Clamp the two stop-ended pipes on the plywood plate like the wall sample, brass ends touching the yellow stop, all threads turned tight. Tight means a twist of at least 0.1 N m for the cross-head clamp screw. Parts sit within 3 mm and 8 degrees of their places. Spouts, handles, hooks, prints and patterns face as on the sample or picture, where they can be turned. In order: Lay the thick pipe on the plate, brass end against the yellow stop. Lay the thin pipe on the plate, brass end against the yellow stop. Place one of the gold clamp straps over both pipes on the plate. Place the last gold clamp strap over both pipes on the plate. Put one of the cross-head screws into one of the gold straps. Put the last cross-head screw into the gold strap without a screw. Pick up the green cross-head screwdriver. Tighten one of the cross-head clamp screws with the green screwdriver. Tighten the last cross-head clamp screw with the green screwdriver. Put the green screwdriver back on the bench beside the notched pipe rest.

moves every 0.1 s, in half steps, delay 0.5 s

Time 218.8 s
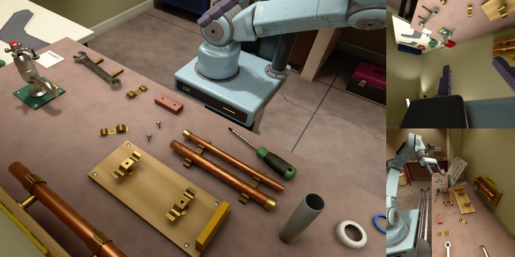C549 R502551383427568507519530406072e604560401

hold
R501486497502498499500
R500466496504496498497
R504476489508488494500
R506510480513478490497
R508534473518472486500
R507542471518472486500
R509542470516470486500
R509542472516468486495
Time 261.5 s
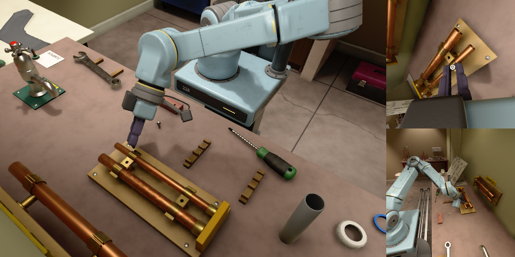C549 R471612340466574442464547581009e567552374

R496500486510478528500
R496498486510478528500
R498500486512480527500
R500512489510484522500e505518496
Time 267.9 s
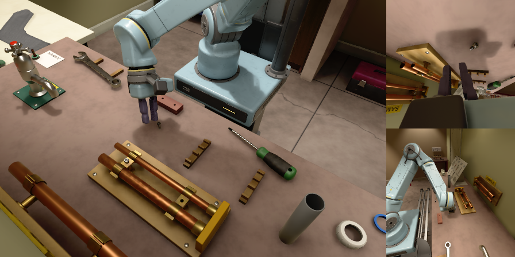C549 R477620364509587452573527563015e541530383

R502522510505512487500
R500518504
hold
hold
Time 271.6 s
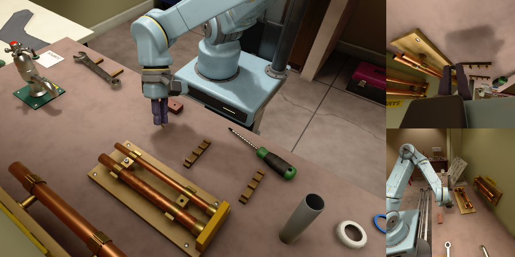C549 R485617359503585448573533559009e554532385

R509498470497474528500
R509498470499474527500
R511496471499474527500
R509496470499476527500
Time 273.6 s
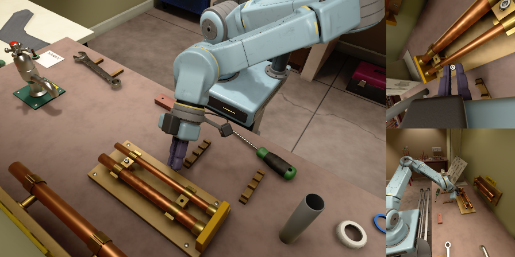C549 R495614325477574437446544572009e582554382

R510498469505480531500
R509500472506480528500e509514500
R507508477505484522500e501496502
R505516487502490514500e502504499
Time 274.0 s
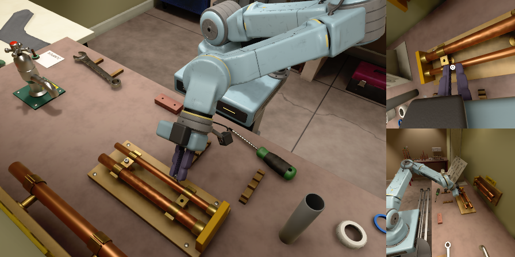C549 R497613319472571435426527562009e586560381

R502514495501496508500
R499506498
hold
hold
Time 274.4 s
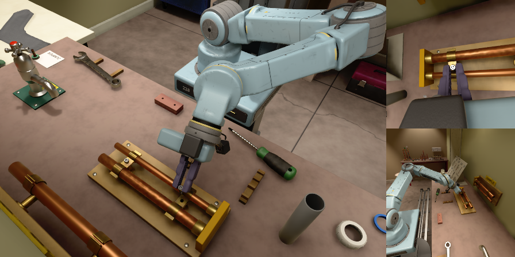C549 R499612312467567434413506549009e589566381

R501502502499500498500
R501504502500502496500
R500506500
R500508500
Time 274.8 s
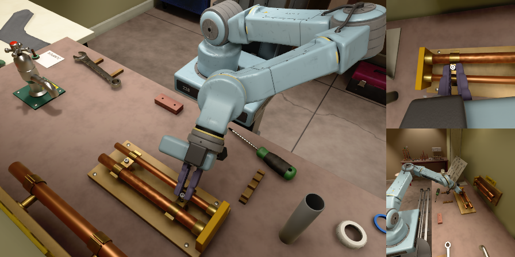C549 R499615310465566433411499546009e589567381

R500510500e497500499
R500510500e496492502
Re498492501
hold
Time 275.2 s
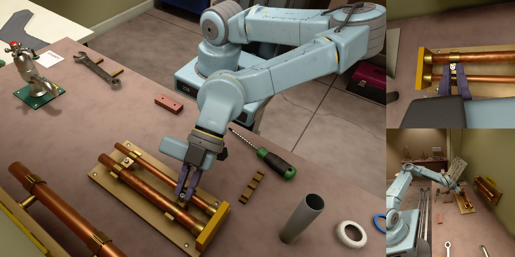C549 R500615310466567434411501546009e589567380

hold
hold
R500502500
R500502500500500500510
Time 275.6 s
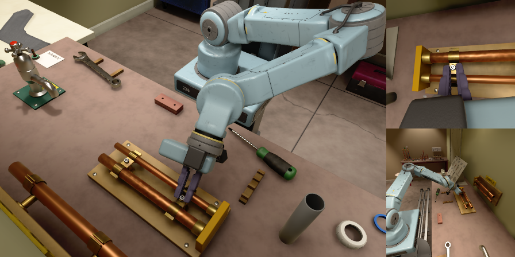C549 R500617310466567434411501546009e588567380

R500502500500500500506
R502502499
hold
hold
hold
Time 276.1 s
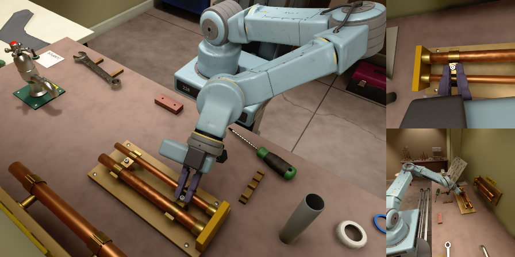C549 R500617310466567434411501546009e588566380

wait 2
R503476503503500501500
R507456506506498504503
R517466510517496508500
R528490514527494512504
R534500518531492515500
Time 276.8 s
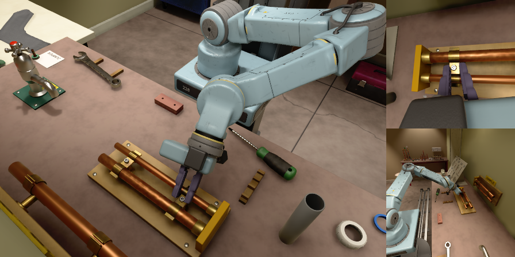C549 R500618310466567434411501546015e589567380

R533504520533492516500
R532506518532492514500
R532506518534492513504
R533506520534490513500
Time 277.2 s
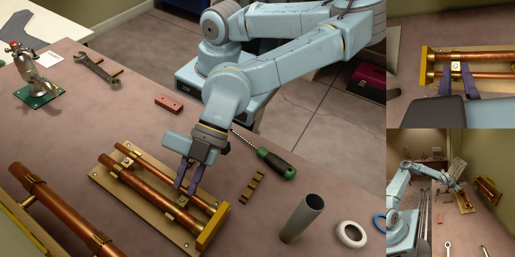C549 R502612312465570438411495545018e589561384

R532506518534490511500
R534504518534490511500
R532506518534490511504
R533504520535490509500
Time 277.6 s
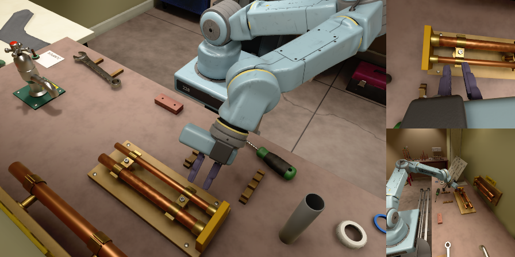C549 R509612315460579453410475536019e594560388

R533504520534490507500
R533504520536490506500
R535504519536490506504
R532502518534490507500e504508500
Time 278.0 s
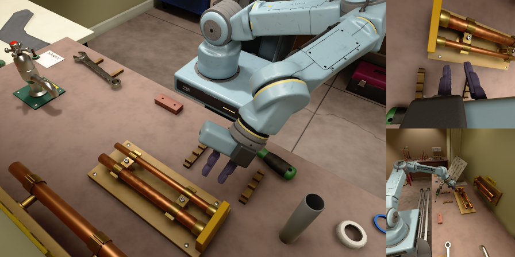C549 R516613320455585471411460520023e598562391

R532504518535490504500e502508499
R534504518535490504500
R532502518537490503503
R535502519536490502500
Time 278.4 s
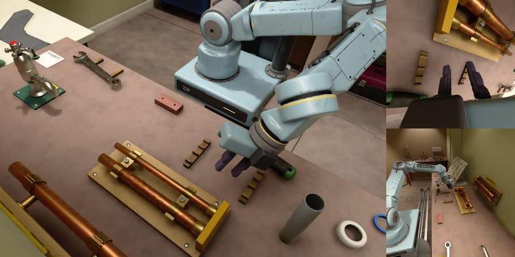C549 R524614324451587491413451502027e599563393

R532502518535490500500
R535502519535490500500
R533502520535492500504
R533502520537492499500
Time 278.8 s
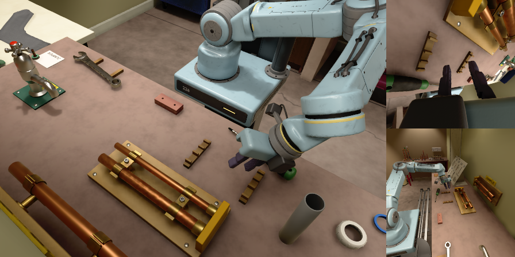C549 R531614328448585509415450482031e600564393

R532502518537492499500
R534502518536492497500
R534500518536492497504
R534500518535494495500
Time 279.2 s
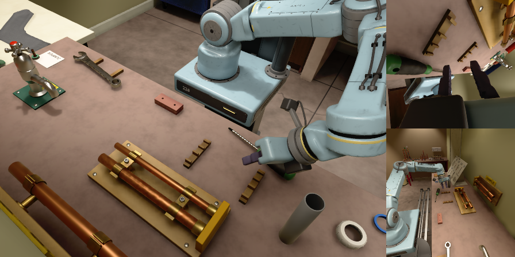C549 R539615332446579528418457463034e599563392

R535500519535494495500
R534500518535494495500
R531502517535496495503
R525512513527498497500
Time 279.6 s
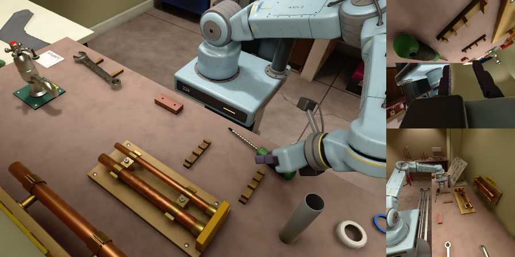C549 R546615336444570545420470448038e597563390

R517520508516498497500
R509516505
R501506502502500499500
hold
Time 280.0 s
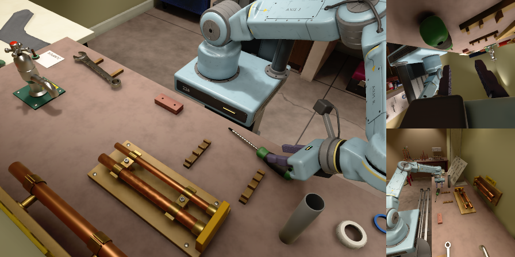C549 R554615340444557560422488438042e595564387

R500500500
R500502500
R500514500
R499528498500500500496
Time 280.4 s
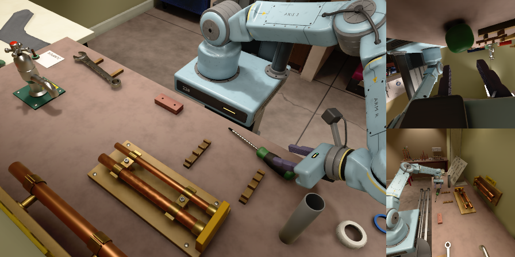C549 R558618342444549566423499436045e594566385

R498536496
R497540497500498500494
R496534495
R496520495500500500500
R497510497
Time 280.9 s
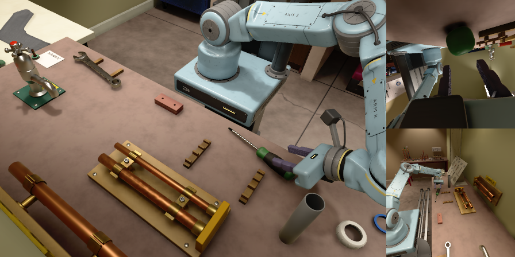C549 R558619342444549566423499436045e594567385

hold
hold
R499500498500500500482
hold
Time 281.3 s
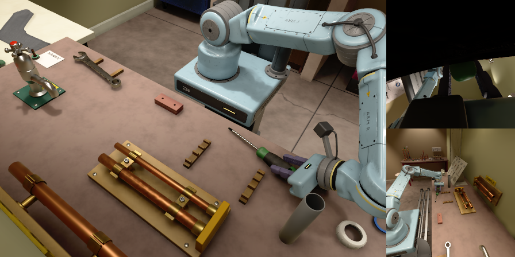C549 R557627341443549566424499435037e595573383

R498500501
hold
hold
hold
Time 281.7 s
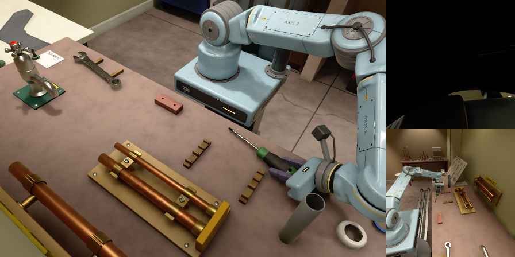C549 R557628341444549566424499435037e595574383

hold
hold
R500476500
R496448500499500498500
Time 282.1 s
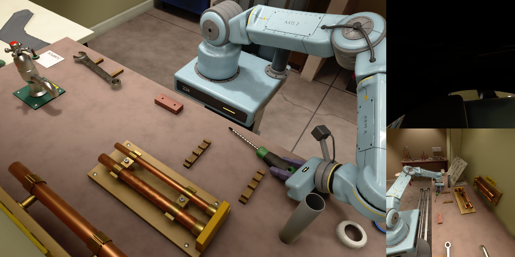C549 R557628341444549566424499435032e595574383

R480426500494500492500
R464418498491498484500
R445428498486498478500
R433450497482498473500
R428462495481496471500
R429466497480494470500
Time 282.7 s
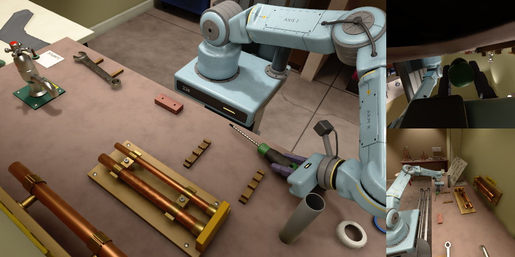C549 R556623341444550566424500435032e594570384

R430468496480494470500
R430468496479496472500
R430468496479496472500
R430466496479494472500
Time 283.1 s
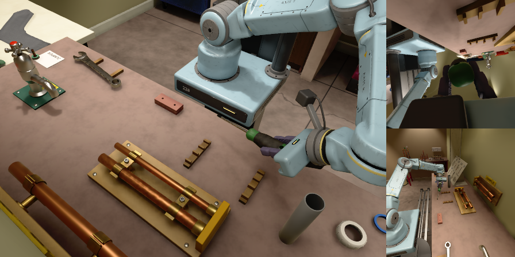C549 R545608341453565559425505434032e587553387

R430466494477494473500
R430466494476494471500
R429466497476494471500
R430466496477494473500
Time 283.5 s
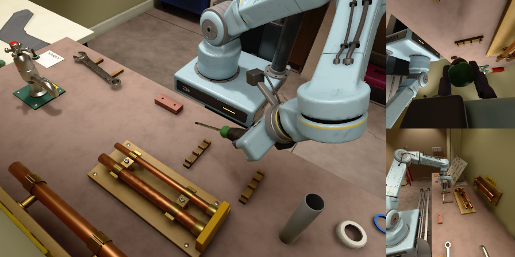C549 R530601340468583546430512430032e576539390

R430464496477492473500
R430464494477492473500
R430464494475494474500
R430464494475494474500
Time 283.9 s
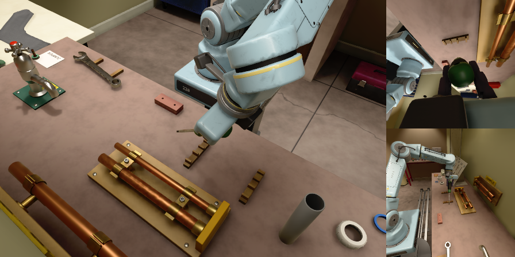C549 R514594339486594530436514425032e561527393

R430462496473494475500e435492501
R430464496473494475500e437498497
R431464493474494476500e432504495
R432466495474494476500e436510489
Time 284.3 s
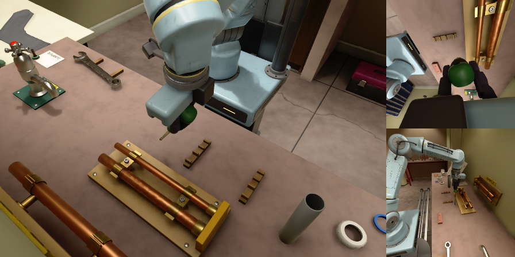C549 R499587338505599512443513419032e544520396

R448484497481496482500e450512487
R466502498488498488500e465510489
R484506498493498494500
hold
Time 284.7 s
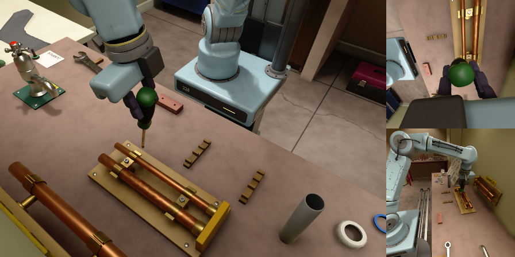C549 R483579337524597494449507414032e529518397

hold
hold
R498508501500488500500
R498516501498476501500
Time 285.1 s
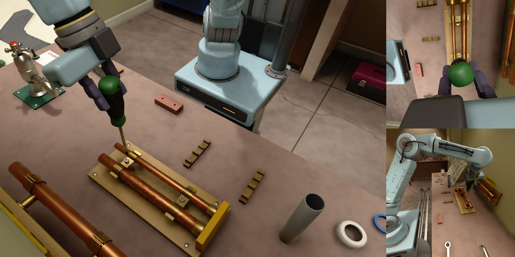C549 R472575336538591481453501412032e518520394

R498518501497472499500
R499514503500478500500
R501510497500512500500
R506508493500550500500
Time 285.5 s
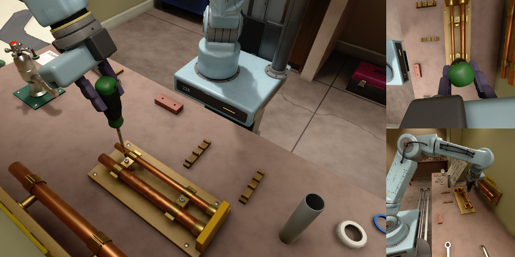C549 R471575336538590480453500412032e517520394

R509508490501580502500
R510508487503598501500
R507506486503604501500
R502506484502604499500
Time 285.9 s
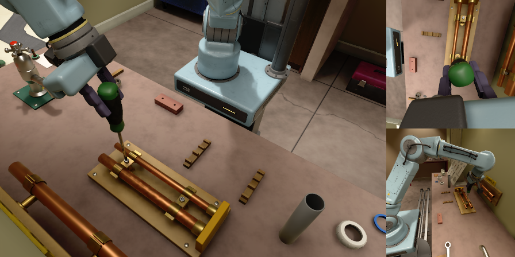C549 R471578337542590486470499405032e514522393

R500506485502604499500
R498506486503604501500
R495506485503602501500
R493506485503600501500e578608430
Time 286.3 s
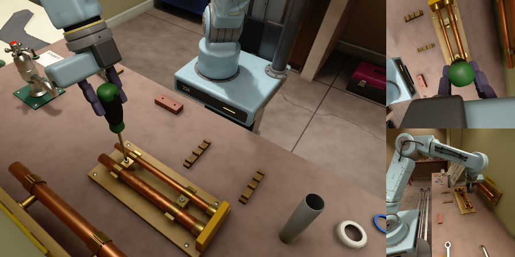C549 R472579335528590466425499434032e527520394

R491506489503596501500e557614431
R489506490501596502500e534612434
R488506492501598502500e512608438
R485506496501602502500e487602442
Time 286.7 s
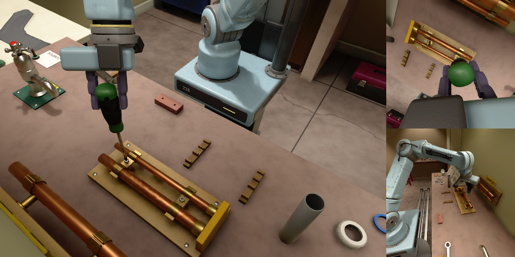C549 R472578332496590456400498506032e549528387

R484506498500604500500e466588449
R483506501500608500500
R484506503501604502500
R485506507501588502500e444512481
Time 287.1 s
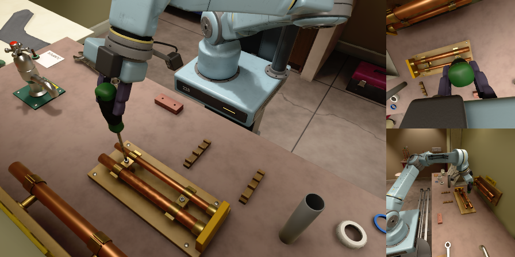C549 R471578330468590471430498571032e561550373

R490506507500566500500e457496493
R495506502500534500500
R498506501
hold
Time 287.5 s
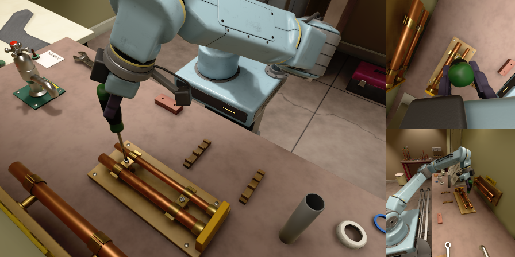C549 R468578329456590502501498600032e555568362

hold
R501496497500488500500
R503486497500468500500
R509484496500436500500
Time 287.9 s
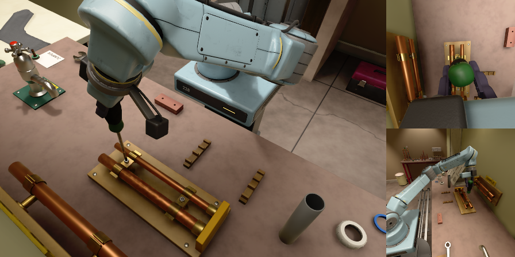C549 R466578330461589523548498588032e545569360

R514492496498406501500
R515496495498394501500e564450541
R515496500500392500500e546430550
R514498502500394500500
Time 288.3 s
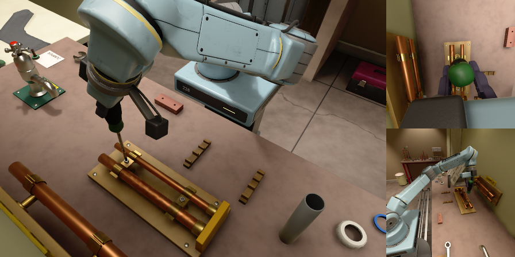C549 R466578330461589522545498589032e546568360

R516498506498400501500
R514498507498400501500
R511498510500402500500e453396571
R508500512500402500500e429406567
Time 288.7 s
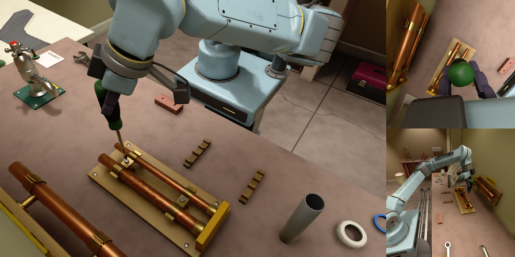C549 R468576329456590494483498599032e558560367

R508500512500400500500e412418563
R504498514500398500500
R502500514500400500500
R498500514498396501500
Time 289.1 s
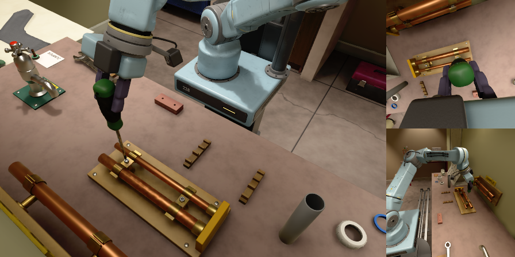C549 R471576330474590465418498557032e559538381

R496500515498396501500
R492500512500404500500e422512487
R493502510499418498500e441522476
R494504505499442498500
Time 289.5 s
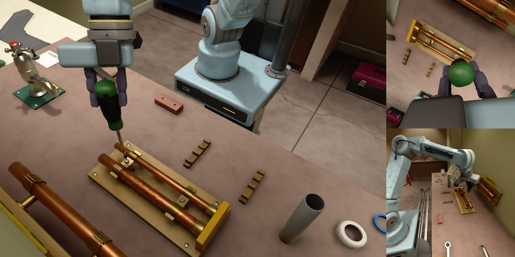C549 R473577333506590458401499484032e540520394

R497502503500472500500
hold
hold
R499500498
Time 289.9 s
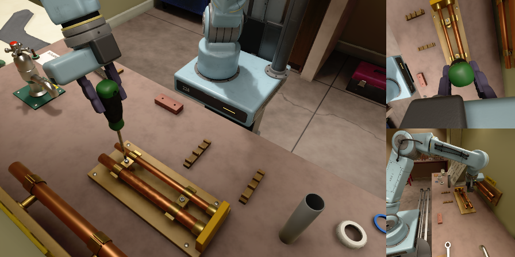C549 R472577336534590474440499420032e520518396

R499504498500496500500
R500512500499484498500e497512484
R500516500499494498500e507514482
R505508496500528500500e528502494
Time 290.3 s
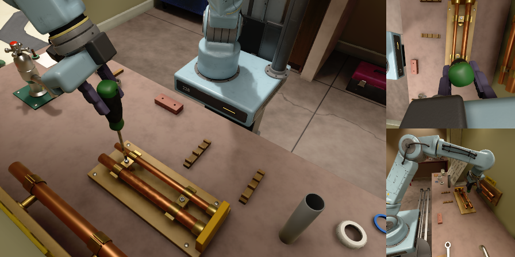C549 R471577337540590484464499407032e515521394

R508506492501562502500e551490506
R510506487503588501500
R507506486500602500500
R505506487503606501500
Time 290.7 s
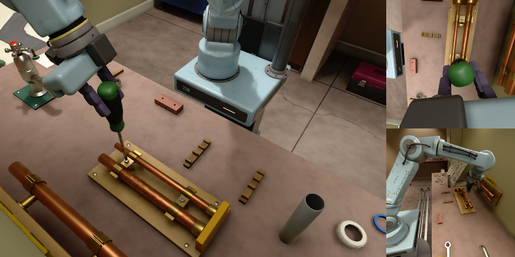C549 R471578337542590486469499405032e514522393

R502506486503604501500
R500506485502604499500
R495506485502604499500e599588438
R493506485502602499500e585606430
